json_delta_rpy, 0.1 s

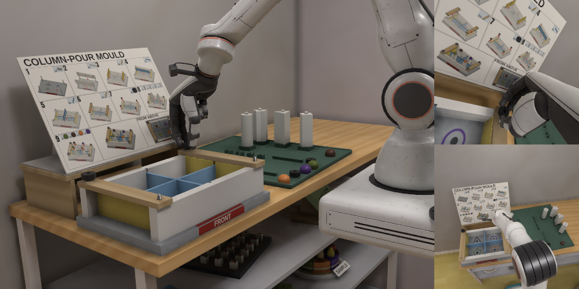R 641 39 130, 1 1 -100, 93 -36 0, 19, tips 18 46 176, 35 85 178, 8 87 178, -14 61 80, -31 59 72. Base. Camera -218 1007 426, 60 -77 -23, -79 -61 -4

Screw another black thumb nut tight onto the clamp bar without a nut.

{"arm": {"position": {"x": 0.5, "y": 0.1, "z": 0.4}, "rotation": {"roll": 0.1, "pitch": -0.2, "yaw": -7.1}, "grip": 0.03, "thumb": {"thumb_x": 1.4, "thumb_y": 0.1, "thumb_z": -1.0}, "index": {"index_x": 0.0, "index_y": -0.7, "index_z": -1.1}}}
